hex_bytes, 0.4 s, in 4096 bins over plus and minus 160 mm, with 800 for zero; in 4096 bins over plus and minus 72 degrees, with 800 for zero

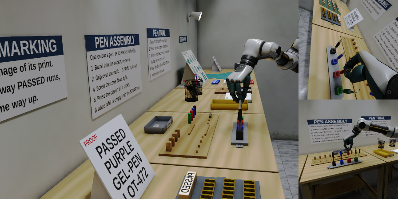R 349 263 1207, 0 100 -1, -82 0 -57, 1, tips 14 37 124, 24 54 126, 6 53 125, -10 40 59, -21 40 53. Base. Camera 394, -1 20 98, 100 5 0

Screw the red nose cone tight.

8058057FD800807CF1FFF8008008008008008008008008008008008007FC80B7E9800800800
